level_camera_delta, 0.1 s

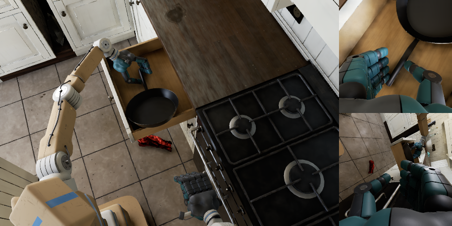R 23 1270 272, -47 45 76, 16 -80 57, 26, tips 0 -28 180, 43 24 184, 14 24 184, -14 24 184, -43 24 184. L -202 1397 891, 67 72 -19, -53 28 -80, 44, tips 0 39 180, 43 -31 183, 14 -31 183, -14 -31 183, -43 -31 183. Camera 2164, -3 90 43, 100 4 0

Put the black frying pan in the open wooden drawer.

R500500500500500500499t500500500i500500500m500500500r500500500l500500500 L501500494508506503492t500495499i500502500m500502500r500502500l500503499
